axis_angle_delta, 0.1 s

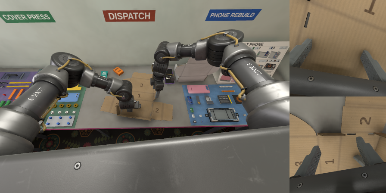R 508 -119 96, -15 8 -99, -99 -4 15, 72. L 452 50 17, 32 -4 -95, -14 -99 0, 98. Base. Head -6 60. Camera 114 -6 733, 50 -5 -87, -10 -100 0

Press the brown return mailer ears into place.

right position: 1.1 -0.8 -0.1; rotation: 0.31 -0.16 0.94 26.7; gripper: 5.5
left position: 0.0 0.0 -1.0; rotation: 0.17 0.94 0.31 0.4; gripper: 9.8
base: 0.0 0.0 0.0
